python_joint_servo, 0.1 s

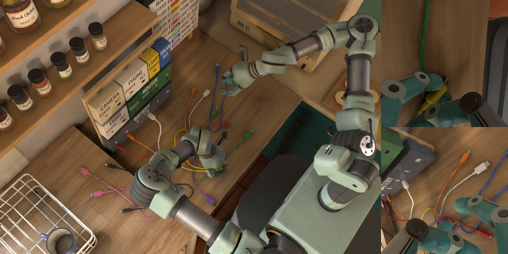R joints 121 61 -125 127 -128 53 38, 521 -238 190, 58 28 -76, -69 -33 -64, 32, tips 0 28 102, 19 11 146, -19 11 147. L joints 97 10 -121 104 -78 56 -86, 347 -39 18, -35 -22 -91, -76 -50 42, 23, tips 0 -29 102, 10 -5 144, -16 -9 146. Torso joints 386. Base. Camera 148 435 1333, 27 -36 -89, -77 -64 2
right.servo_j([2.115, 1.057, -2.188, 2.216, -2.239, 0.921, 0.665])
right.gripper.move(0.032)
right.move_thumb(0.000, 0.028, 0.102)
right.move_index(0.019, 0.011, 0.146)
right.move_middle(-0.019, 0.011, 0.147)
left.servo_j([1.684, 0.176, -2.113, 1.809, -1.367, 0.984, -1.508])
left.gripper.move(0.023)
left.move_thumb(0.000, -0.029, 0.102)
left.move_index(0.010, -0.005, 0.144)
left.move_middle(-0.016, -0.009, 0.146)
torso.move(0.386)
base.move(0.000, 0.000, 0.000)

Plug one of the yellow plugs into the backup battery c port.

right.move_thumb(0.000, 0.028, 0.103)
right.move_index(0.019, 0.010, 0.146)
right.move_middle(-0.018, 0.010, 0.147)
left.servo_j([1.678, 0.177, -2.114, 1.807, -1.367, 0.982, -1.510])
left.gripper.move(0.004)
left.move_index(-0.002, 0.001, 0.138)
left.move_middle(-0.005, -0.002, 0.140)
